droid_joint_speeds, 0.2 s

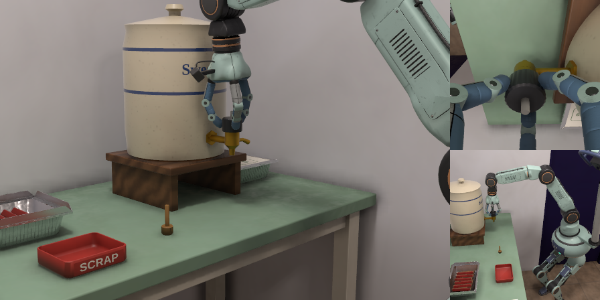R joints 27 20 72 -2 77 28, 468 -265 1017, -4 -11 -99, 58 -81 7, 36, tips 0 -26 146, 24 10 146, -20 17 146. Torso joints 156. Base. Camera 20 963 1202, 35 -92 -19, -94 -35 0

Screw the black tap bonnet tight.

[0.00, 0.00, 0.00, 0.00, 0.00, 0.00, 0.72, 0.000, -0.042, 0.011, 0.057, 0.026, 0.016, -0.047, 0.035, 0.016, 0.000, 0.000, 0.000, 0.00]
